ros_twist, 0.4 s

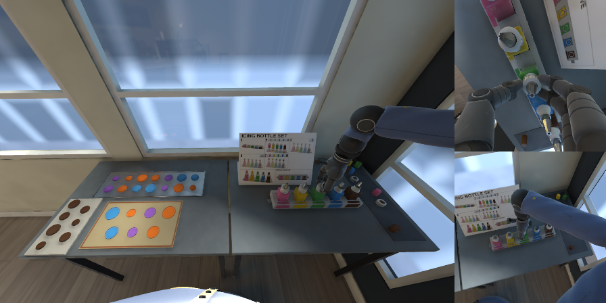R 660 -329 922, 0 0 -100, 98 -21 0, 24, tips 0 -23 175, 15 23 177, -15 23 177. Base. Camera 138 11 1526, 73 17 -66, 23 -97 -1

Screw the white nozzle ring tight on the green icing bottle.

twist: {linear: {x: 0.000, y: -0.001, z: -0.001}, angular: {x: 0.00, y: 0.00, z: 0.03}}
gripper: {position: 0.031}
thumb: {thumb_x: 0.000, thumb_y: -0.054, thumb_z: 0.019}
index: {index_x: 0.000, index_y: 0.047, index_z: 0.013}
middle: {middle_x: 0.000, middle_y: 0.047, middle_z: 0.014}
cmd_vel: {linear: {x: 0.000, y: 0.000}, angular: {z: 0.000}}
